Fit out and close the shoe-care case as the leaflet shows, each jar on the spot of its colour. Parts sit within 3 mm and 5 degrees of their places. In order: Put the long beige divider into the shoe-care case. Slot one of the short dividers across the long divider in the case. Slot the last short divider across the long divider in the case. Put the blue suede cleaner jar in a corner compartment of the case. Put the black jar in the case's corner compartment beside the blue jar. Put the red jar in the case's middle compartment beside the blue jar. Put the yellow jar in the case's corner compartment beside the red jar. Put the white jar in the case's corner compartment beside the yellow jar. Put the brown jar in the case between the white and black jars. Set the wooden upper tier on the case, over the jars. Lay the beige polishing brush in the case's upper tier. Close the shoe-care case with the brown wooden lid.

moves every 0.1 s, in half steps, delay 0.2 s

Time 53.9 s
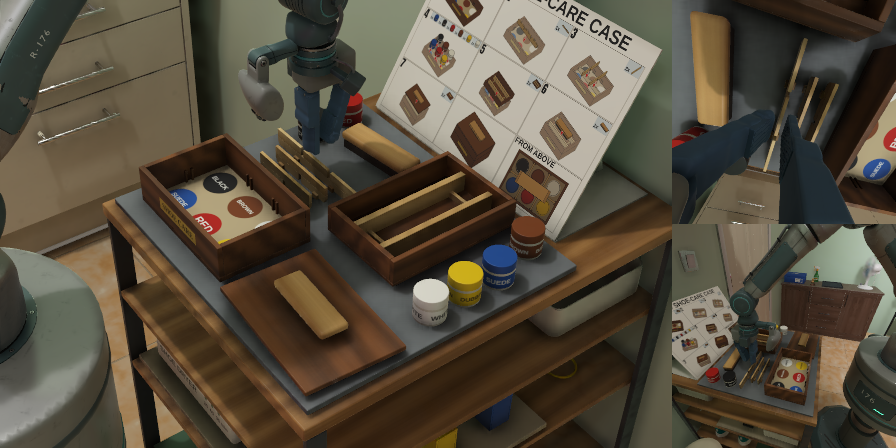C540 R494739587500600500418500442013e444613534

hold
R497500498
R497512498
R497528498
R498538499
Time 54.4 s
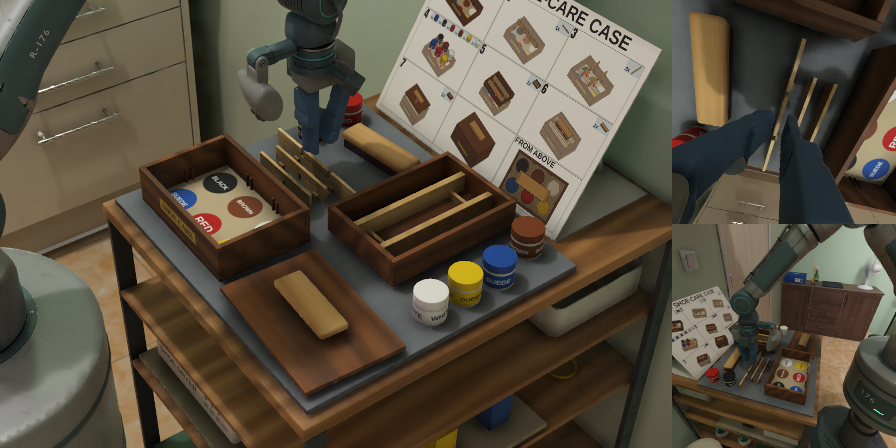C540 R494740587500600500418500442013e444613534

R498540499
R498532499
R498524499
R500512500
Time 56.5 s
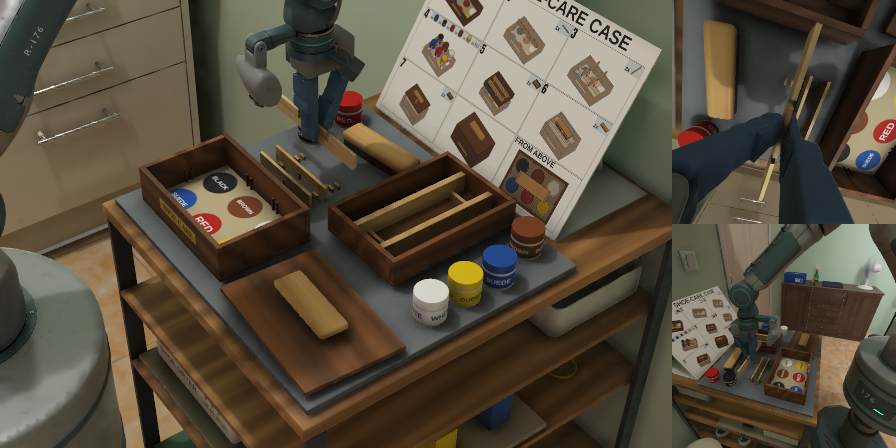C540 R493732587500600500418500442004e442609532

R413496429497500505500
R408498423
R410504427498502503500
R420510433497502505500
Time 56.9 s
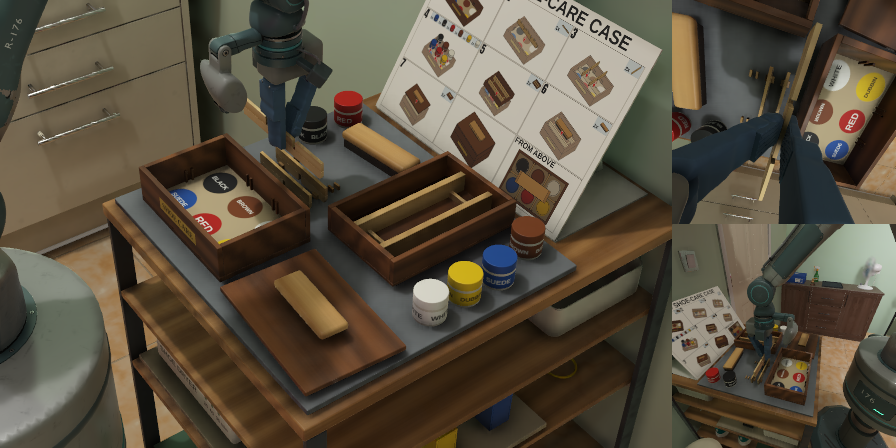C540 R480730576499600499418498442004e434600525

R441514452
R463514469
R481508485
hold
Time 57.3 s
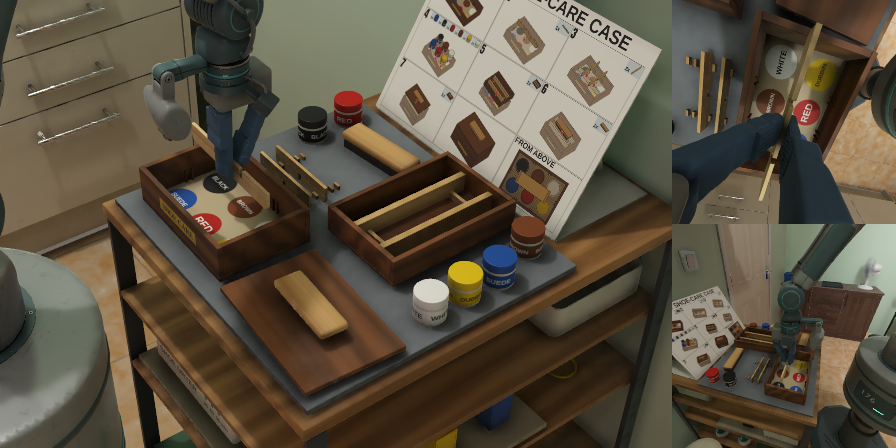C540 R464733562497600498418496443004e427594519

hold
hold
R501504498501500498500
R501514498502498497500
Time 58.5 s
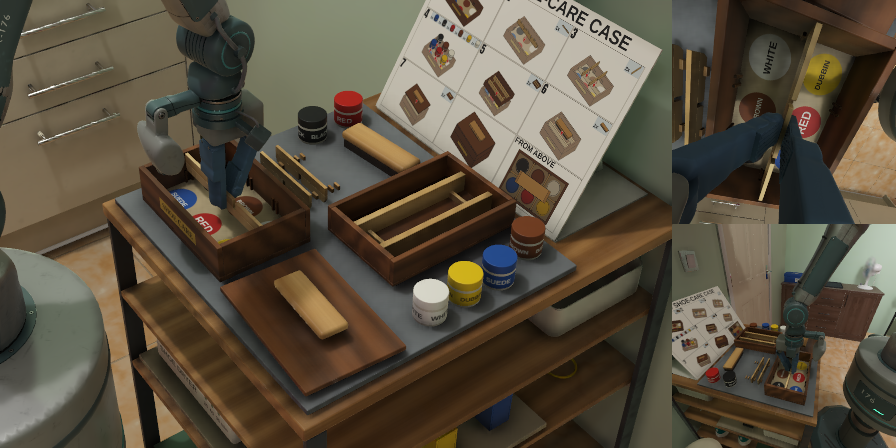C540 R462744561497600498418497442004e431598524

R498504499
hold
hold
hold
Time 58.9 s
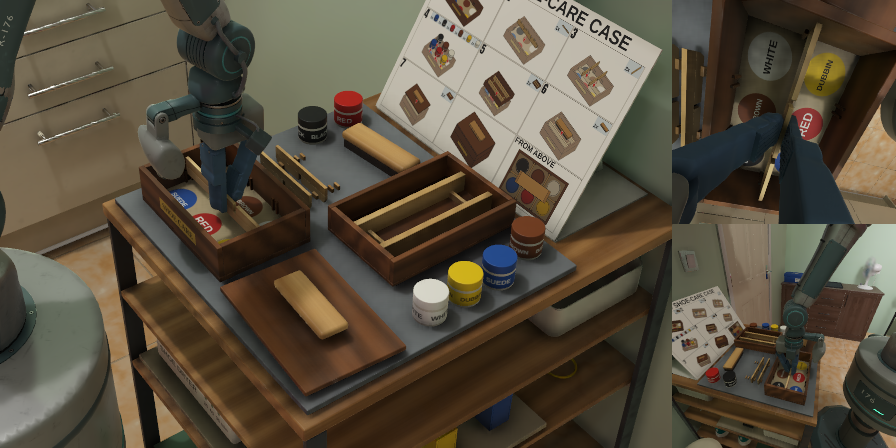C540 R462746561497600498418497442004e432599525

R498506496
R498514496
R498516499
R498512499
R498508499
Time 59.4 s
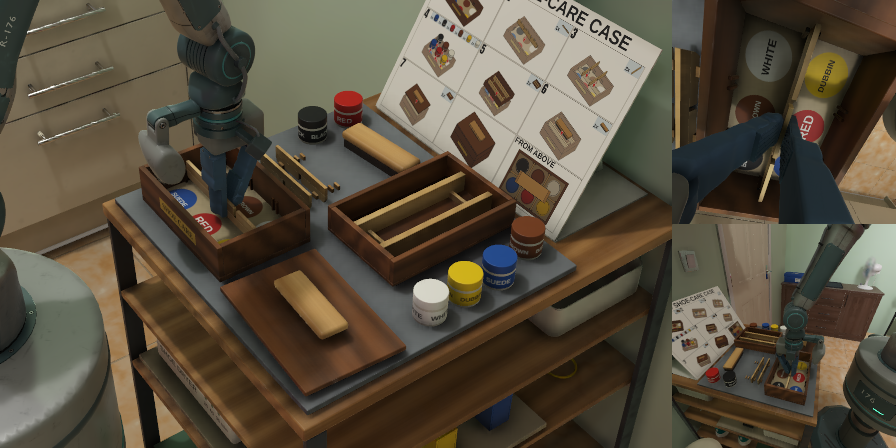C540 R462748561497600498418497442004e433600526

R498504499501500498510
R498500499501500498507
hold
hold
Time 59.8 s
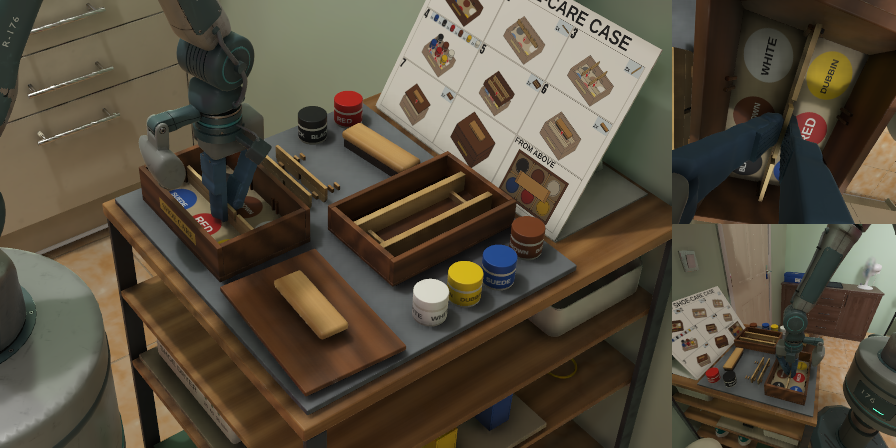C540 R462749561498600498418497442004e434601527

hold
hold
R497474498
R497450498
R497422498
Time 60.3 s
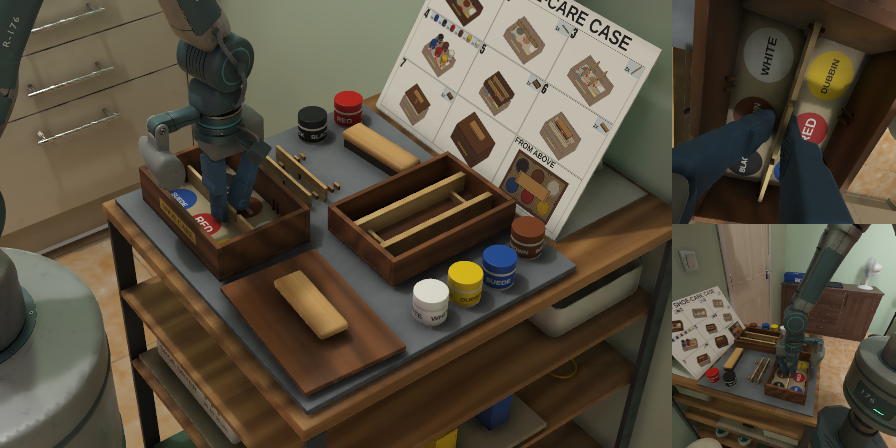C540 R462750561498600498418498442013e434602527

R498414499
R506436509
R515468520
R532490542
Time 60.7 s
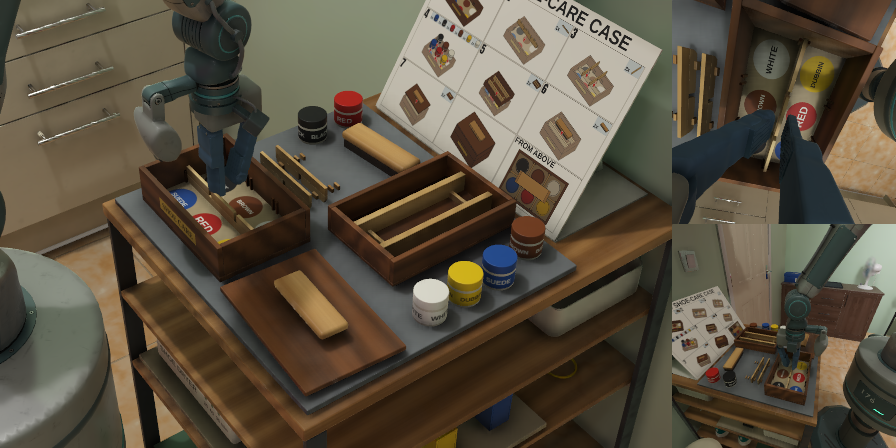C540 R462736561498600499418498442013e426594519

R545496561
R556500574501500498500
R560502579502500497500
R558516575
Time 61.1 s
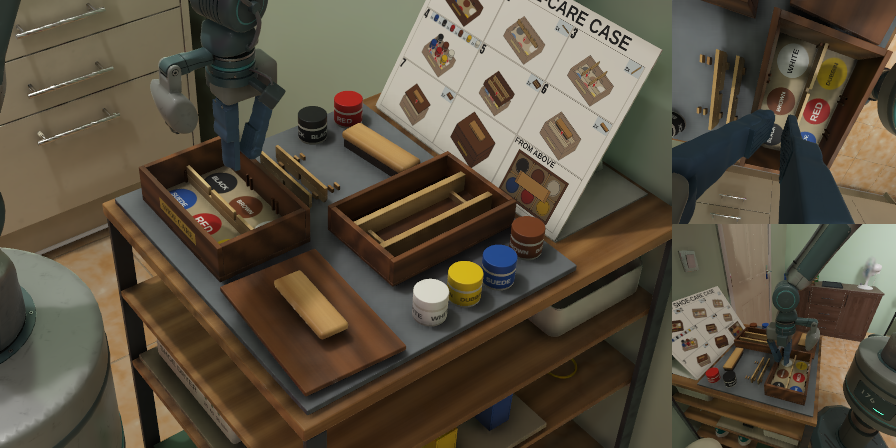C540 R468732569498600498418497442013e429596522

R551528567502500497500
R537532548
R523526531504500498500
R509514511
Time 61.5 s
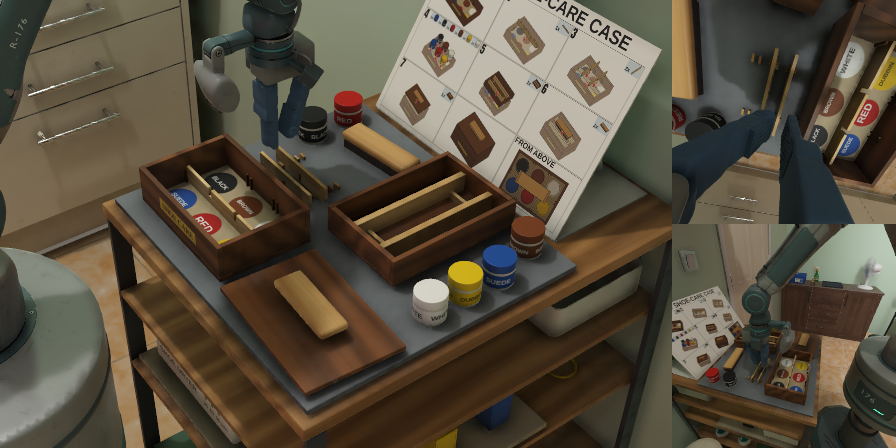C540 R481735585499600498418498442013e437606532

hold
hold
hold
R497512500
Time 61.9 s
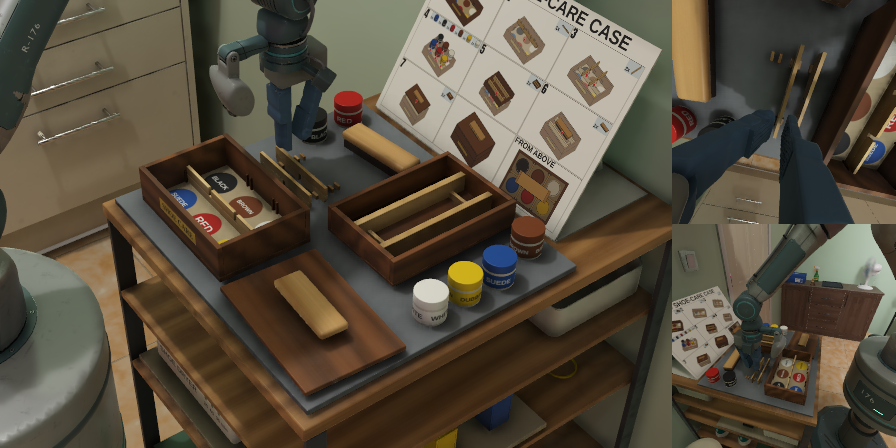C540 R484739589500600500418500442013e439610535

R497528500
R498538499
R497536498
R498530496
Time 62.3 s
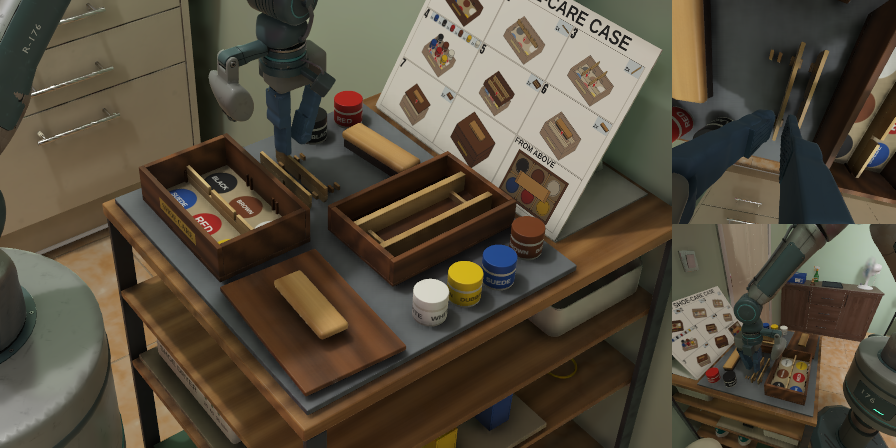C540 R484742590500600500418500442013e440612537

R498522499
R500512500
R502504501
hold
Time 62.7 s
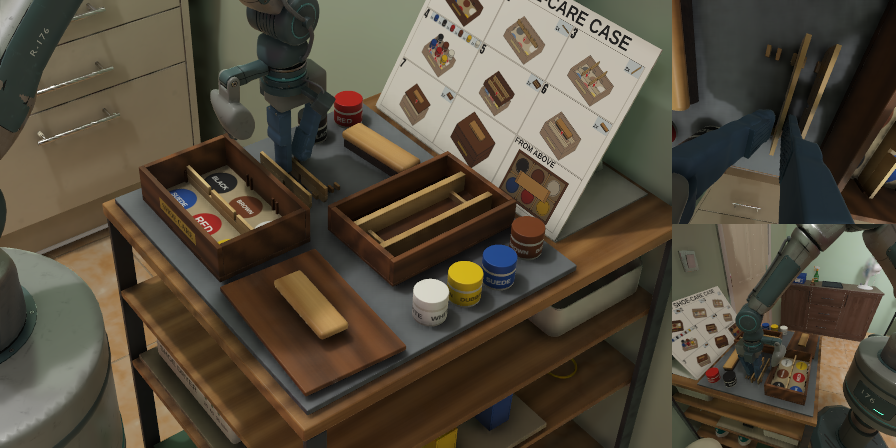C540 R484749589500600500418500442013e442615539

hold
R498498499500500500487
hold
hold
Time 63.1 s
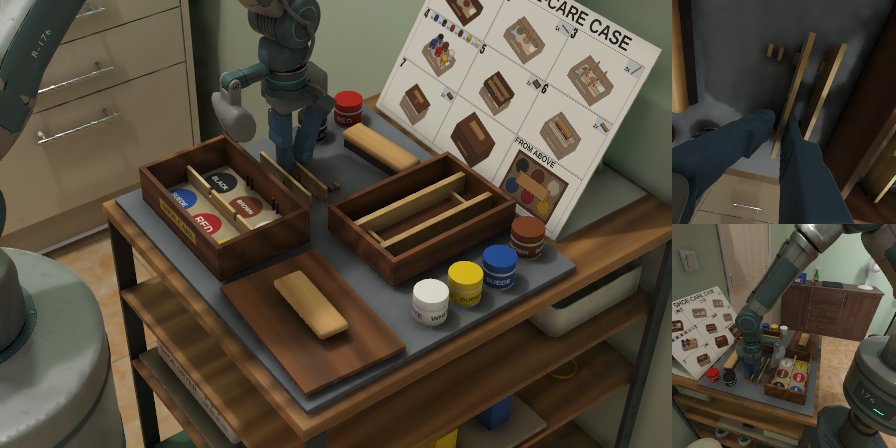C540 R484750590500600500418500442013e443616539

hold
hold
hold
R497476498
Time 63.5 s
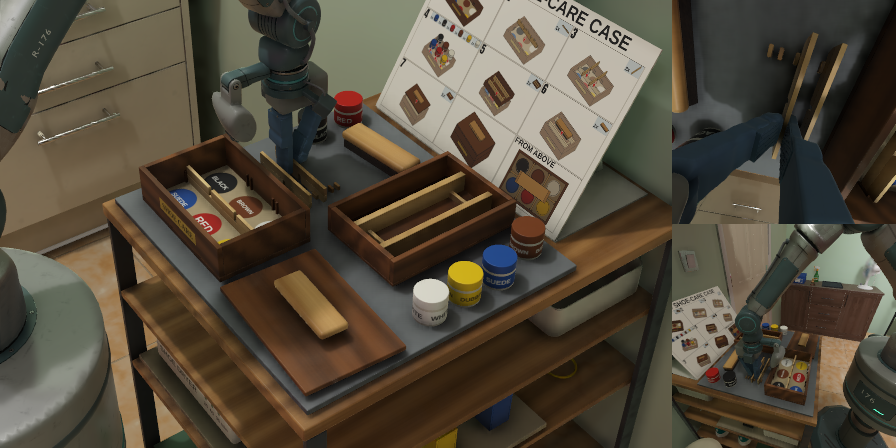C540 R484750590500600500418500442004e443616540

R497448498
R498414499
R498400496
R496418492500510500500
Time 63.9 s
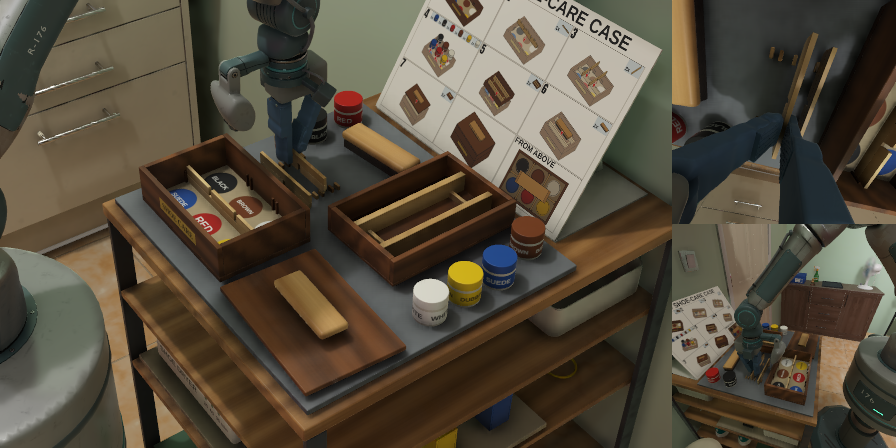C540 R484743590500600500418500442004e441613538

R494450484500522500500
R488478471499540502500
R483492458499558502500
R480498448499572502500
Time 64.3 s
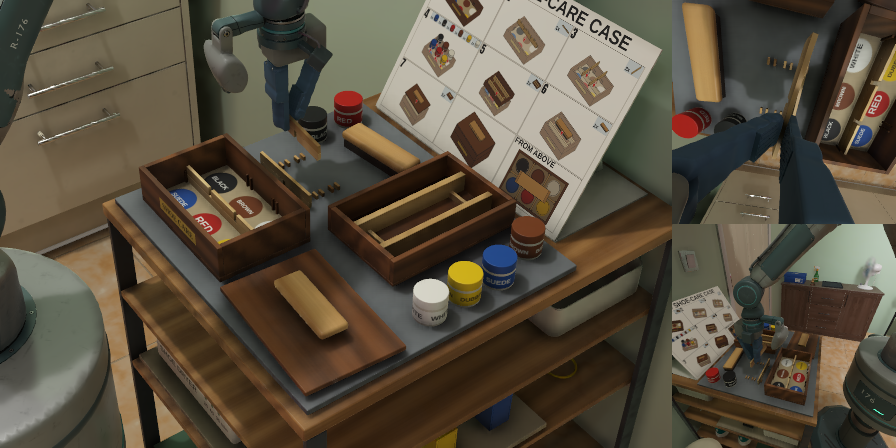C540 R483729588500600500412500452004e436605531

R479498444499578502500
R478496443499580504500
R478496443500580504500
R478496444500580502500
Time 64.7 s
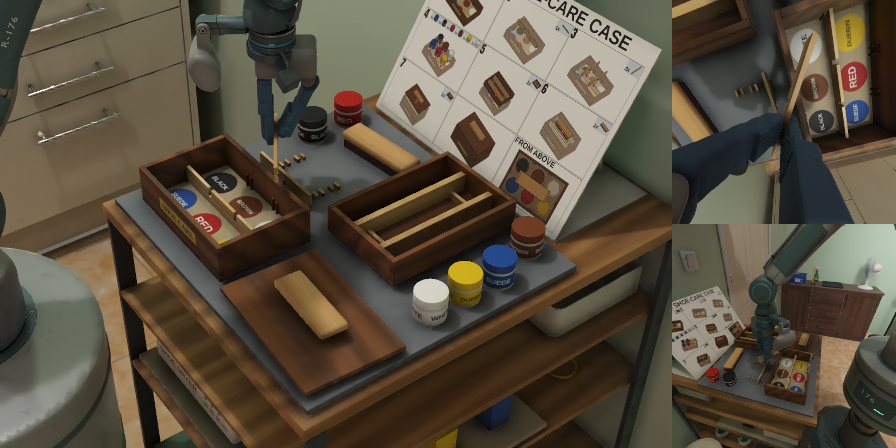C540 R480729578499600500400499496004e434600525

R479500444501580502500
R479506446501574502500
R482514452501566502500
R487518466501548502500
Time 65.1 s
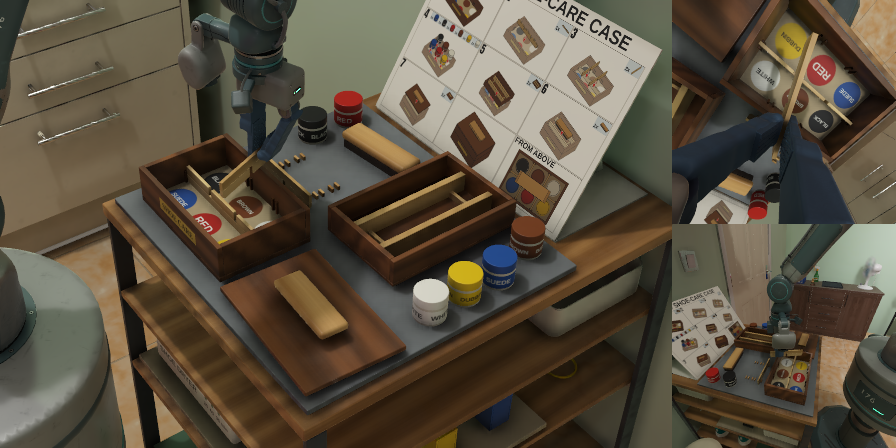C540 R475729565497600502419496559004e431596518

R492516479500530500500
R494508488500514500500
hold
hold
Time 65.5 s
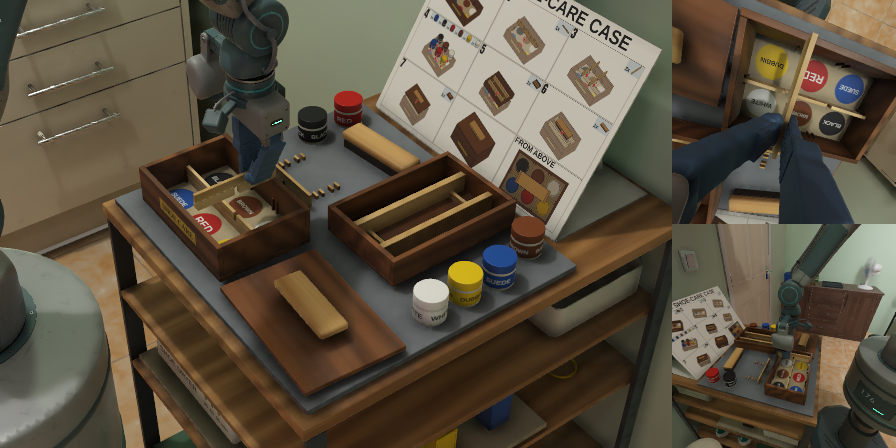C540 R473733559498600504442495581004e431595515

R498498499500500500500
R498500499
R497514498
R496526499
